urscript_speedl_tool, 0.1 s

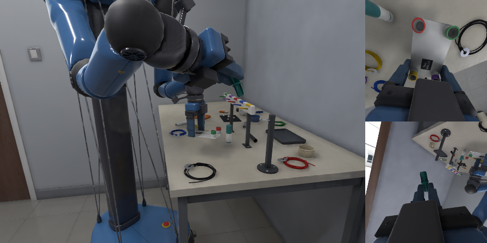R 97 38 446, 71 33 62, -70 48 54, 15. L 49 300 869, 2 100 -6, -50 -4 -87, 79. Base. Camera 392, -1 28 96, 100 3 0

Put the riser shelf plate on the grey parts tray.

speedl(in_tool([-0.058, 0.015, 0.141, 0.00, 0.00, 0.00]), a=5) # right
rq_move(255) # right
speedl(in_tool([0.121, 0.008, -0.056, -0.07, 0.22, 0.59]), a=5) # left
rq_move(67) # left
set_base([0.000, 0.000, 0.00])
